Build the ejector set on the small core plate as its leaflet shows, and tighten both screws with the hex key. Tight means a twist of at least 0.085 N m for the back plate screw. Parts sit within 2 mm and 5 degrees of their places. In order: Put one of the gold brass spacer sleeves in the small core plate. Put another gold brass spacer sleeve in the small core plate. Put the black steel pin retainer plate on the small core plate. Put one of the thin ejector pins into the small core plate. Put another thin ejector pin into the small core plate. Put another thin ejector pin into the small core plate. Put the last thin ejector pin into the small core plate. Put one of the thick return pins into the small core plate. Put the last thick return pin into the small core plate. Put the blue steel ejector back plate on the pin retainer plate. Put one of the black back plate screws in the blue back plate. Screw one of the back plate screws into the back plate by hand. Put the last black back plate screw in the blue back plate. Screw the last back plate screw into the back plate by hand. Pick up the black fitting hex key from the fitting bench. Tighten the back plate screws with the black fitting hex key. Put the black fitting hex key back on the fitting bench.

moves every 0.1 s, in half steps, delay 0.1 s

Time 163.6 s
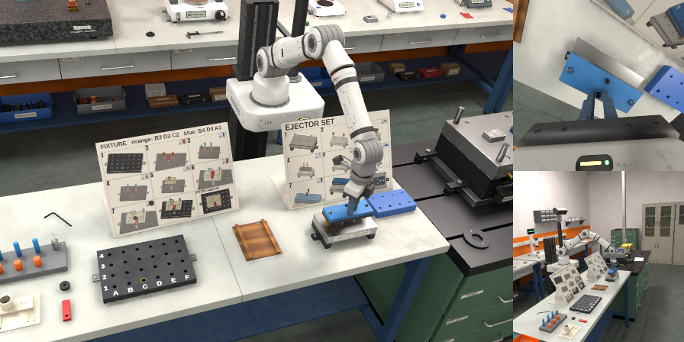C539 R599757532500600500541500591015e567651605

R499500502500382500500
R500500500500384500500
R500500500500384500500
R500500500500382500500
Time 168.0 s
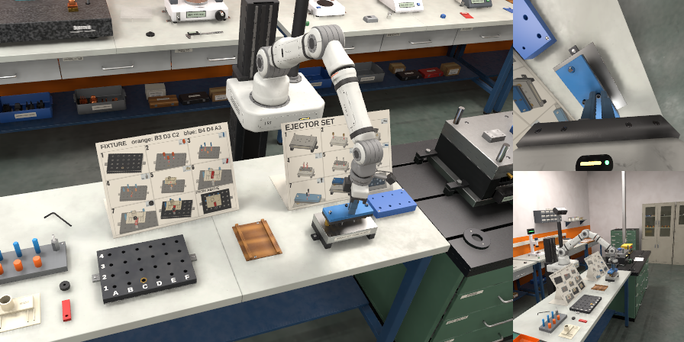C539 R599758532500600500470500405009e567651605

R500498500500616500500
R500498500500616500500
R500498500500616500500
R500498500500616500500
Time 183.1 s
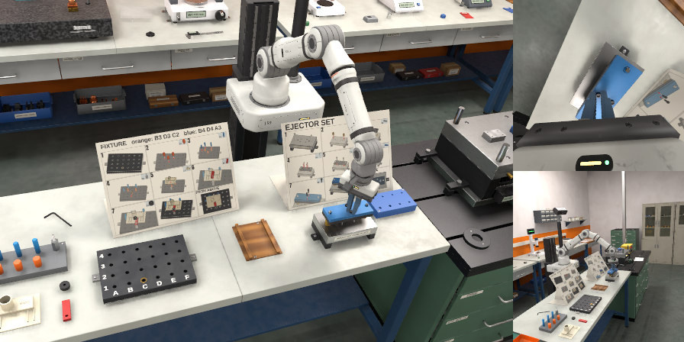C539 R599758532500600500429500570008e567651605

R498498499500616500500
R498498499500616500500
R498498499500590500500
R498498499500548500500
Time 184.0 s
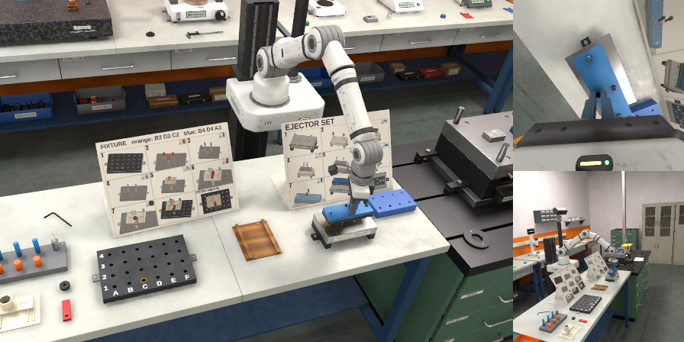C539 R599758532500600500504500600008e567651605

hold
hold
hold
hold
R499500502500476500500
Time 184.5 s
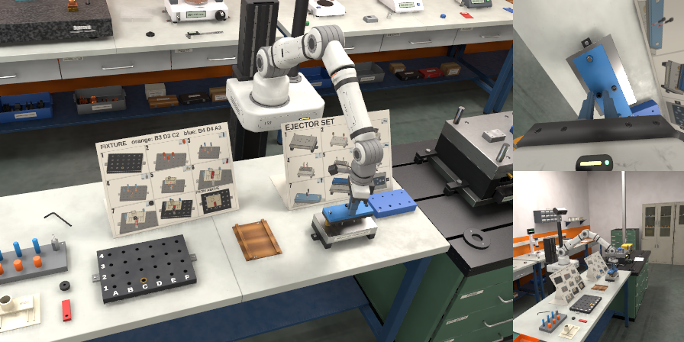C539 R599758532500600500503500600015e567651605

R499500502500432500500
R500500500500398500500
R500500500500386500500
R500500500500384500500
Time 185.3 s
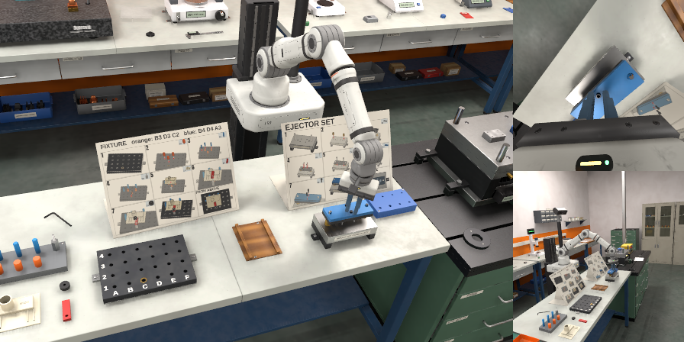C539 R599758532500600500402500518015e567651605

R499500502502384501500
R500500500500384500500
R500500500500384500500
R500498500500384500500
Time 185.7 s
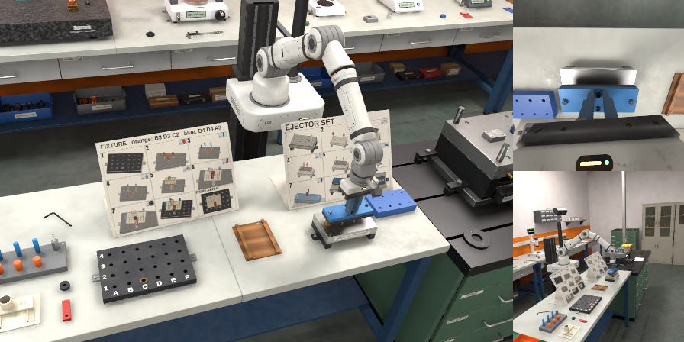C539 R599758532500600500420500440015e567651605

R500498500500384500500
R500500500500386500500
R500500500500386500500
R500500500500384500500
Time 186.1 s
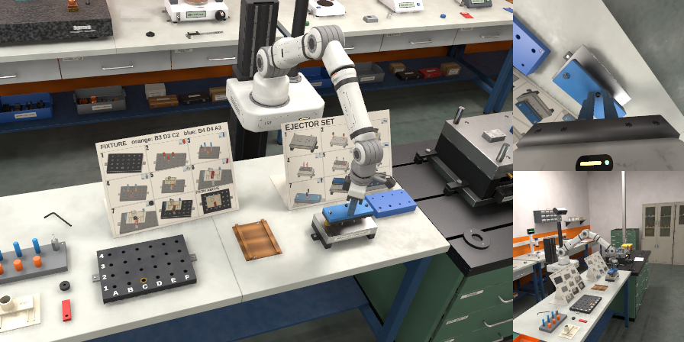C539 R599758532500600500488500401015e567651605

R500498500500384500500
R499498502500384500500
R500500500500384500500
R500500500500384500500
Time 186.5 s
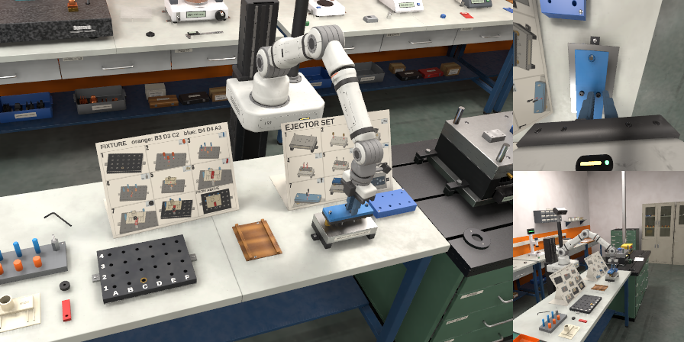C539 R599758532500600500565500424015e567651605

R500500500500386500500
R499498502500386500500
R499500502501384498500
R500500500501408498500
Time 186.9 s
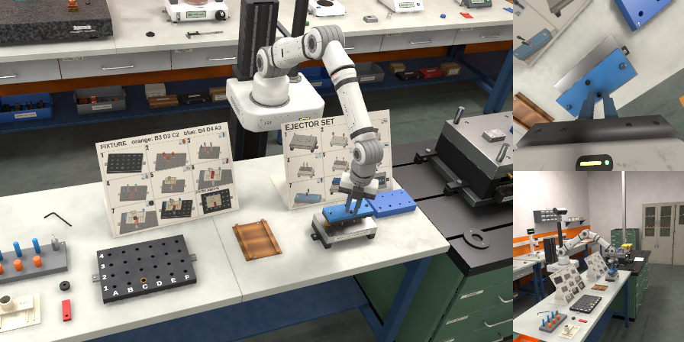C539 R599758532500600500600500495015e567651605

R500500500500452500500
R500500500
hold
hold
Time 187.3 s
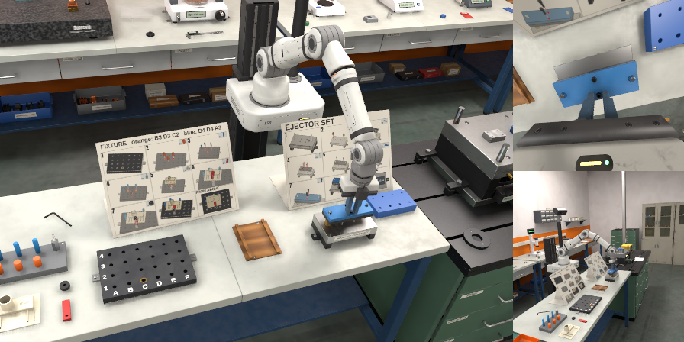C539 R599758532500600500599500516015e567651605

R500500500500500500492
hold
hold
hold
hold
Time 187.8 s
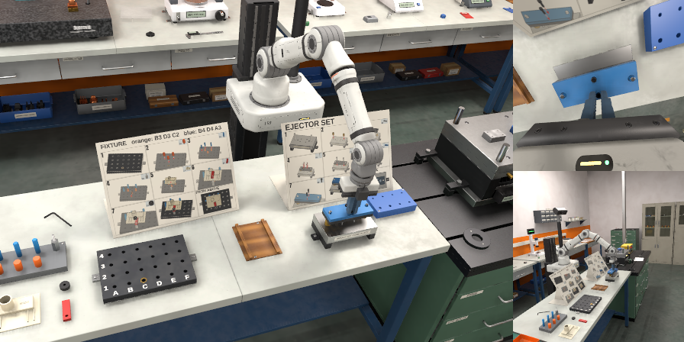C539 R599758532500600500599500516009e568651605

hold
R500500500500526500500
R500500500500568500500
R500500500500602500500
R500500500500614500500
R500500500500616500500
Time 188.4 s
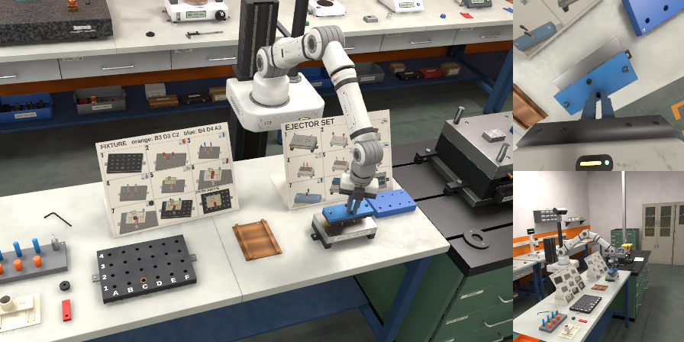C539 R599758532500600500594500466009e567651604

R500498500500616500500
R500498500500616500500
R500498500499614502500
R500498500499614502500
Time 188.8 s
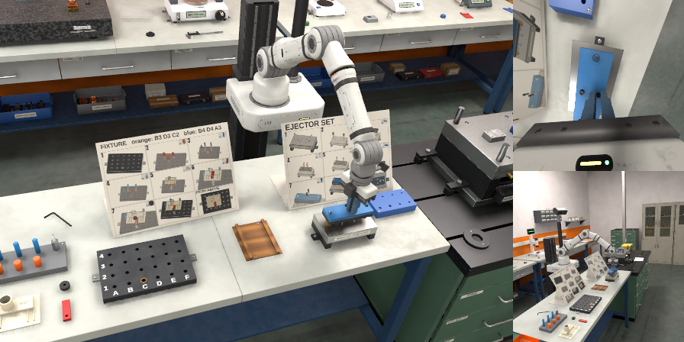C539 R599758532500600500540500408009e567651605

R500498500500616500500
R500500500500616500500
R500500500500616500500
R500498500500616500500
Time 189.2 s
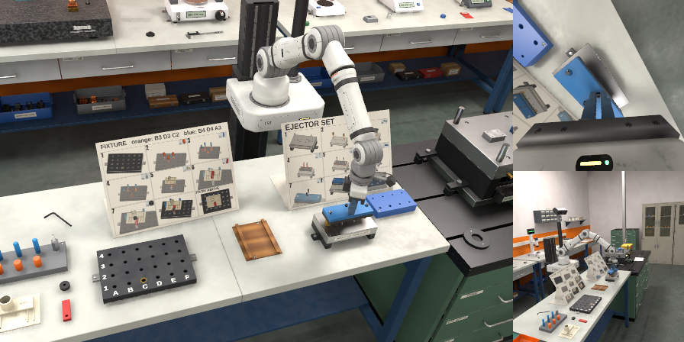C539 R599758532500600500460500408008e568651605

R500498500500616500500
R500498500500614500500
R500498500500614500500
R500498500500616500500
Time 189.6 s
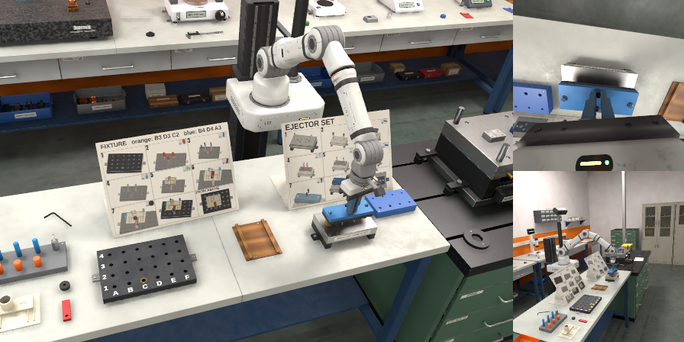C539 R599758532500600500406500466008e568651605

R500498500500616500500
R500498500500616500500
R498498499500616500500
R498498499500616500500
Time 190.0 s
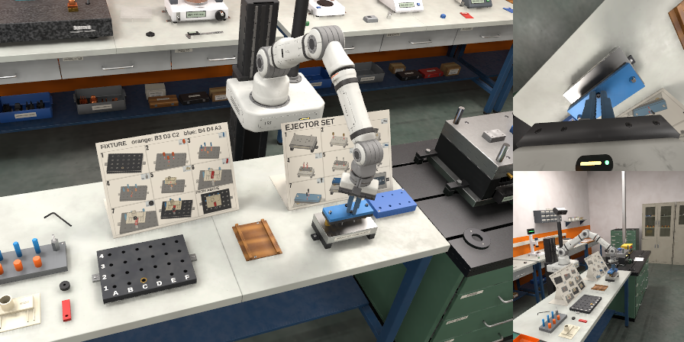C539 R599758532500600501411500546008e567651604

R498498499499616502500
R498498499499616502500
R498498499500614500500
R498498499498590499500
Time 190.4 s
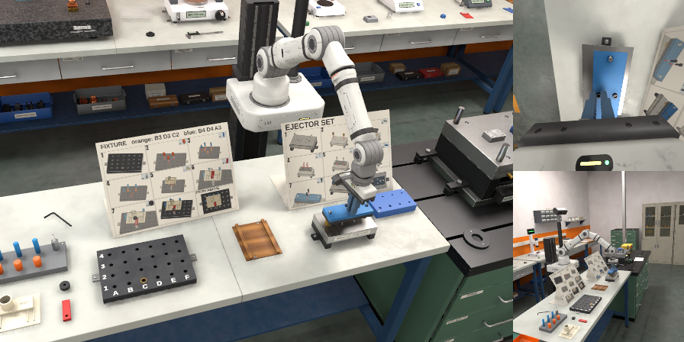C539 R599758532500600501473499596008e567651604

R498498499500548500500
R498498499499514502500
hold
hold
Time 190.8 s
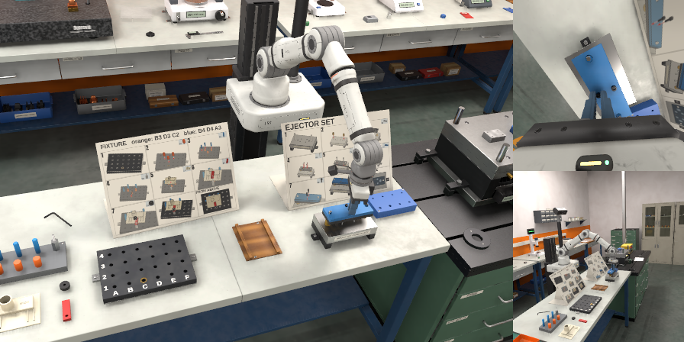C539 R599758532500600500504500600008e568651604

R498498499500498500507
hold
hold
hold
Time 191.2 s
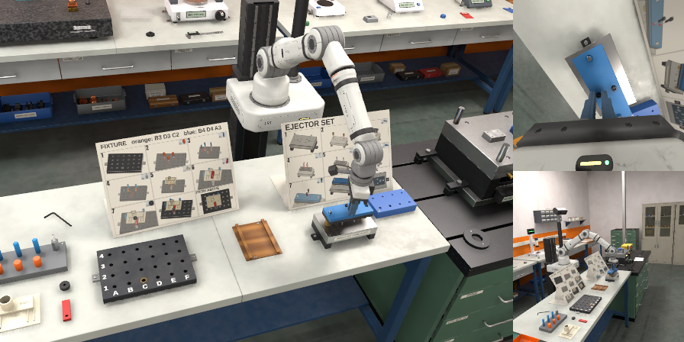C539 R599758532500600500503500600015e567651604

R501500503500500500500
hold
R499500502500476500500
R500500500500432500500
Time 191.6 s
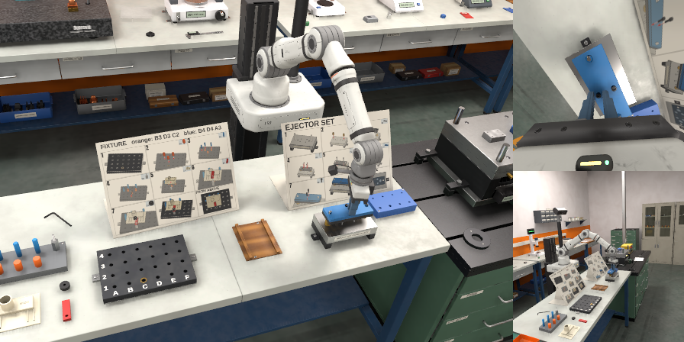C539 R599758532500600500498500600015e567651605

R500500500500398500500
R500500500500386500500
R500498500500384500500
R500498500500384500500
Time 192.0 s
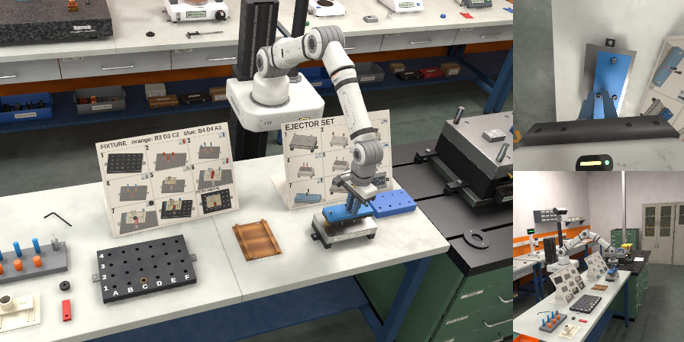C539 R599758532500600500430500571015e568651604

R500500500500384500500
R499500502500386500500
R499500502500386500500
R500498500500384500500
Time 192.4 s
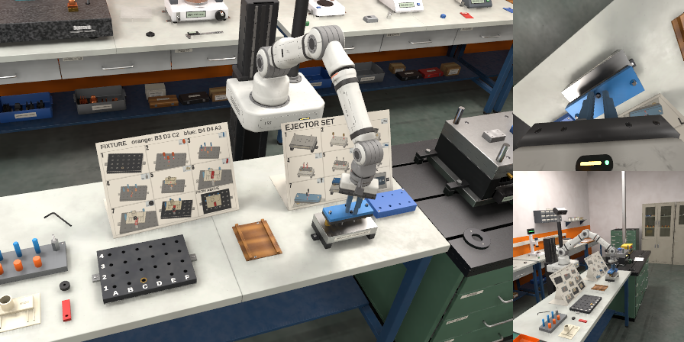C539 R599758532500600500400500498015e568651605

R500500500500384500500
R500500500500384500500
R500500500500384500500
R500498500500384500500
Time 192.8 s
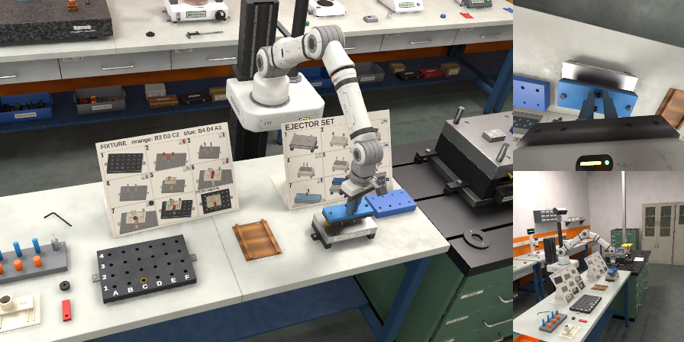C539 R599758532500600500434500425015e568651605

R500498500500386500500
R500498500500386500500
R500500500500384500500
R500500500500384500500
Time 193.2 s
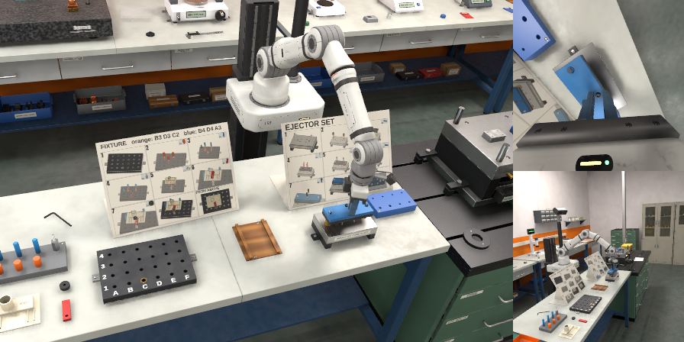C539 R599758532500600500509500400015e567651605

R500500500500384500500
R499498502500384500500
R499500502500384500500
R500500500500386500500
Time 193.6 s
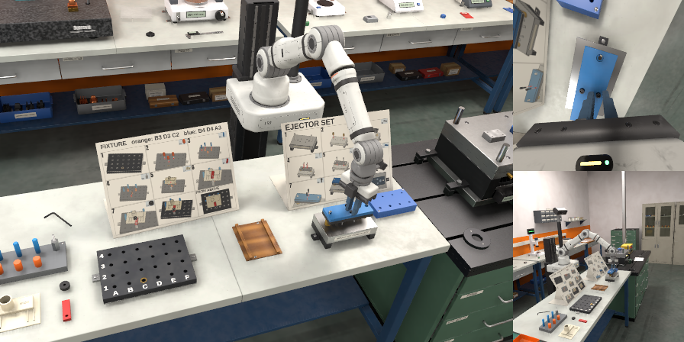C539 R599758532500600500579500439015e567651605

R500500500500386500500
R500498500500384500500
R500500500498408499500
R500500500498452499500
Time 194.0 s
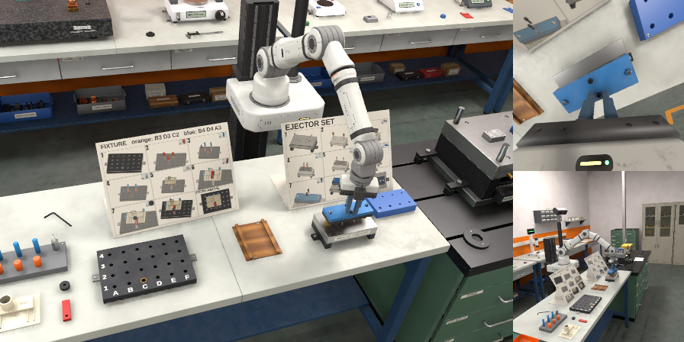C539 R599758532500600500599500510015e568651605

hold
hold
hold
R500500500500500500494
hold
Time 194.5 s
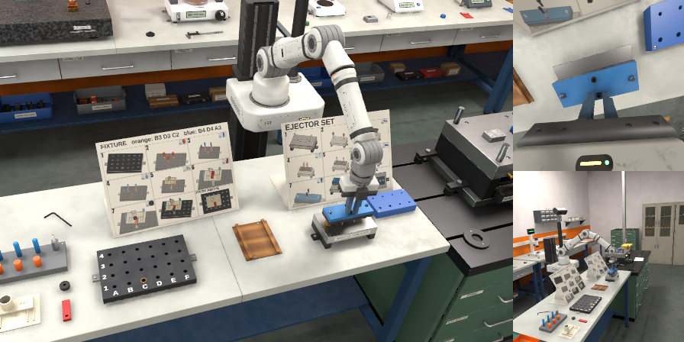C539 R599758532500600499599500516015e567651605

hold
hold
R499500502500500500497
hold
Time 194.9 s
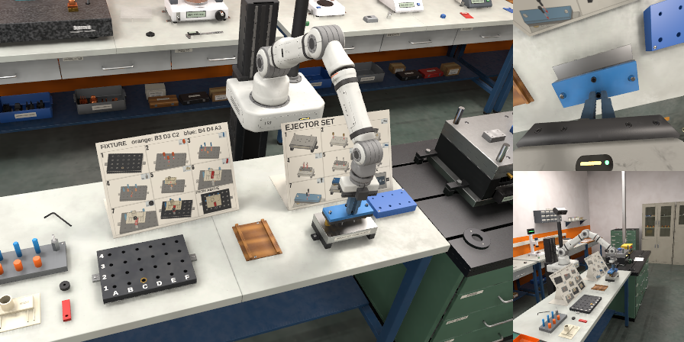C539 R599758532500600499599500516009e567651605

R499500502502524501500
R499500502502568501500
R499500502500602500500
R499500502500614500500
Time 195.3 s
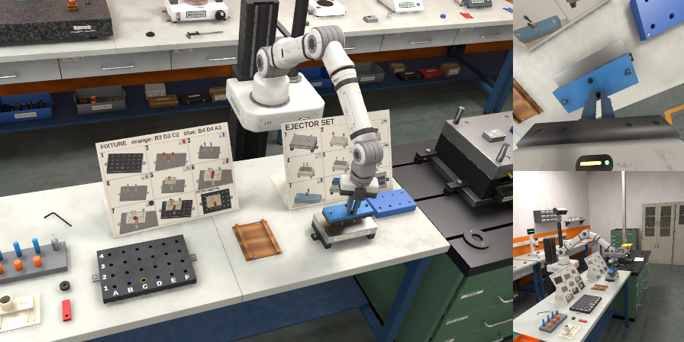C539 R599758532500600500597500476009e568651605

R500500500500616500500
R500500500500616500500
R500500500500616500500
R500500500500616500500
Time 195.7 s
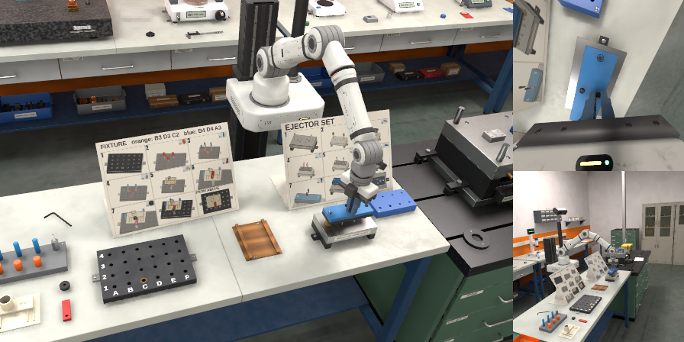C539 R599758532500600500549500413008e568651605

R500500500500616500500
R500498500500616500500
R500498500500614500500
R500498500500614500500
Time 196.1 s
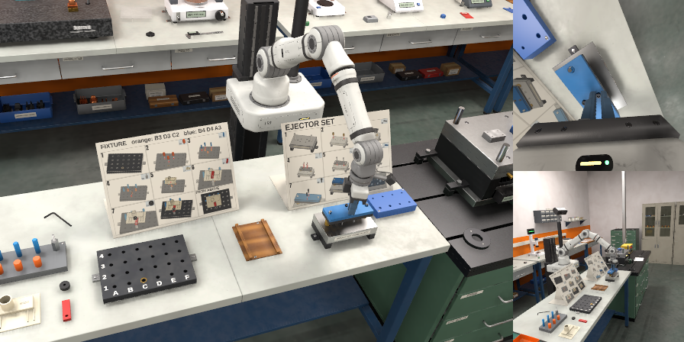C539 R599758532500600500470500405008e568651605

R500498500500616500500
R500498500500616500500
R500498500500616500500
R500498500500616500500
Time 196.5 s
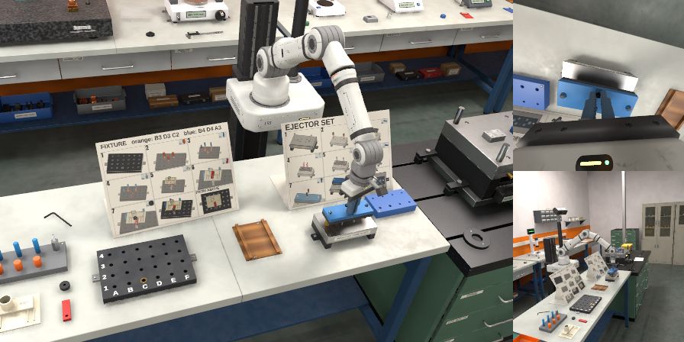C539 R599758532500600500410500457008e568651604

R500498500500616500500
R500498500500616500500
R500498500500616500500
R500498500500614500500
